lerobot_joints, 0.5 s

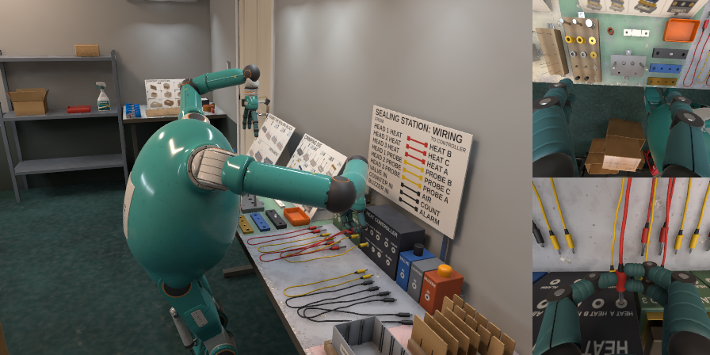R joints 80 55 -66 95 83 -87 -37, 505 -188 95, 3 0 -100, -5 100 0, 6, tips 0 -12 129, 12 11 130, -12 11 130. L joints 94 109 -53 124 -59 103 -46, 300 360 337, 0 0 -100, 0 -100 0, 126, tips 0 75 145, 12 -74 147, -12 -74 147. Torso joints 469. Base. Camera -164 -1268 733, 29 89 -34, 95 -31 1
{"right_j1.pos": 80.5, "right_j2.pos": 55.2, "right_j3.pos": -65.9, "right_j4.pos": 94.8, "right_j5.pos": 82.5, "right_j6.pos": -87.2, "right_j7.pos": -36.7, "right_grip.pos": 5, "right_thumb_x.pos": 0.0, "right_thumb_y.pos": -12.5, "right_thumb_z.pos": 128.6, "right_index_x.pos": 11.5, "right_index_y.pos": 10.8, "right_index_z.pos": 130.4, "right_middle_x.pos": -11.5, "right_middle_y.pos": 11.0, "right_middle_z.pos": 129.9, "left_j1.pos": 93.8, "left_j2.pos": 109.4, "left_j3.pos": -52.9, "left_j4.pos": 124.0, "left_j5.pos": -58.7, "left_j6.pos": 102.7, "left_j7.pos": -46.4, "left_grip.pos": 100, "left_thumb_x.pos": 0.0, "left_thumb_y.pos": 75.1, "left_thumb_z.pos": 145.4, "left_index_x.pos": 11.5, "left_index_y.pos": -74.0, "left_index_z.pos": 146.6, "left_middle_x.pos": -11.5, "left_middle_y.pos": -74.0, "left_middle_z.pos": 146.6, "t1.pos": 469.3, "forward.pos": 0.0, "left.pos": 0.0, "turn_left.pos": 0.0}

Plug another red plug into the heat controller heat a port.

{"right_j1.pos": 81.2, "right_j2.pos": 53.7, "right_j3.pos": -66.0, "right_j4.pos": 91.1, "right_j5.pos": 82.4, "right_j6.pos": -87.3, "right_j7.pos": -38.9, "right_grip.pos": 0, "right_thumb_x.pos": 0.0, "right_thumb_y.pos": 3.1, "right_thumb_z.pos": 117.9, "right_index_x.pos": 11.5, "right_index_y.pos": -3.1, "right_index_z.pos": 121.4, "right_middle_x.pos": -11.5, "right_middle_y.pos": -3.6, "right_middle_z.pos": 122.0, "left_j1.pos": 93.7, "left_j2.pos": 109.3, "left_j3.pos": -53.0, "left_j4.pos": 124.0, "left_j5.pos": -58.7, "left_j6.pos": 102.7, "left_j7.pos": -46.4, "left_grip.pos": 100, "left_thumb_x.pos": 0.0, "left_thumb_y.pos": 75.1, "left_thumb_z.pos": 145.4, "left_index_x.pos": 11.5, "left_index_y.pos": -74.0, "left_index_z.pos": 146.6, "left_middle_x.pos": -11.5, "left_middle_y.pos": -74.0, "left_middle_z.pos": 146.6, "t1.pos": 469.3, "forward.pos": 0.0, "left.pos": 0.0, "turn_left.pos": 0.0}
